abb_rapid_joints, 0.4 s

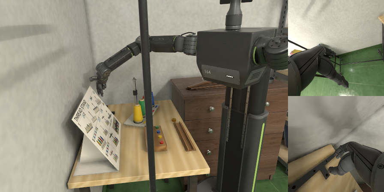R joints 99 75 -127 72 62 -71 107, 430 -660 162, 0 0 -100, -15 -99 0, 35, tips 12 15 105, 20 63 105, 5 63 105, -8 34 55, -18 33 50. L joints 52 118 -40 126 100 -56 20, 369 421 397, 0 0 -100, -100 0 0, 81, tips 13 10 103, 18 -89 104, 3 -90 105, -11 -90 102, -24 -88 86. Torso joints 760. Base. Camera 894 556 605, -51 -78 -35, -82 57 -6
T_ROB_R: MoveAbsJ [99.4,75.5,-127.0,72.0,62.1,-70.8,107.4], vmax, fine, tool0;
T_ROB_R: g_MoveTo 35.5;
T_ROB_R: Set_thumb [12.0,15.3,104.5];
T_ROB_R: Set_index [19.7,63.4,105.1];
T_ROB_R: Set_middle [5.5,63.4,105.1];
T_ROB_R: Set_ring [-8.3,33.7,55.1];
T_ROB_R: Set_little [-18.3,33.2,49.8];
T_ROB_L: MoveAbsJ [51.8,117.7,-40.3,126.4,100.5,-56.3,19.9], vmax, fine, tool0;
T_ROB_L: g_MoveTo 80.6;
T_ROB_L: Set_thumb [12.6,10.3,103.3];
T_ROB_L: Set_index [17.7,-89.0,104.3];
T_ROB_L: Set_middle [3.3,-89.5,105.3];
T_ROB_L: Set_ring [-10.6,-90.1,102.1];
T_ROB_L: Set_little [-23.7,-87.9,85.8];
Set_torso [759.9];
Set_base [0.0,0.0,0.0];

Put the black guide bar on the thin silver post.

T_ROB_R: MoveAbsJ [79.4,66.8,-124.8,57.1,73.2,-64.6,121.7], vmax, fine, tool0;
T_ROB_R: g_MoveTo 35.6;
T_ROB_R: Set_thumb [12.1,15.1,104.5];
T_ROB_R: Set_index [19.7,63.4,105.0];
T_ROB_R: Set_middle [5.7,63.4,105.1];
T_ROB_R: Set_ring [-8.4,34.2,54.7];
T_ROB_R: Set_little [-18.0,33.3,49.2];
Set_base [0.0,-0.1,0.0];
